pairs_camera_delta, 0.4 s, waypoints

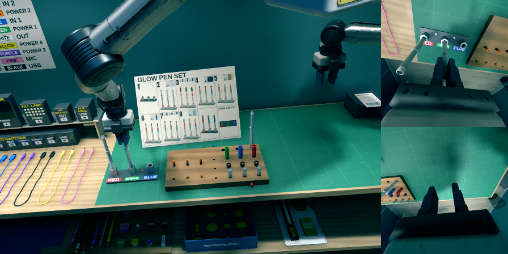R 495 -171 1098, 10 82 56, 99 -13 2, 32. L -233 41 1047, 9 82 57, 100 -7 -5, 10. Base. Camera 770, -9 -82 -56

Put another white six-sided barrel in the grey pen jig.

R: position x=+0 y=+0 z=+0 | L: position x=+0 y=+0 z=+0 rotation rx=+0.0 ry=-0.1 rz=+0.1 grip=+17 | base forward=+0 left=+0 turn_left=+0.0
